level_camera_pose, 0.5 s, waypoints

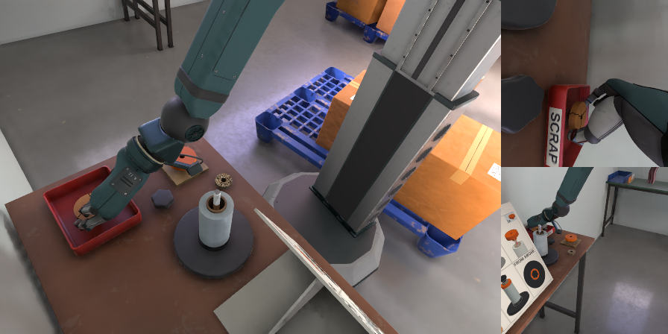R -220 497 303, -65 74 19, -29 -2 -96, 37, tips 15 11 124, 15 81 125, 6 45 63. Camera 1329, 9 76 65, 99 -12 0
R445624326435574519471498404037t500500500i500500500m500500500

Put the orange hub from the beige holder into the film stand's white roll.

R456614336437575520468498405053t501489500i500512500m500499510
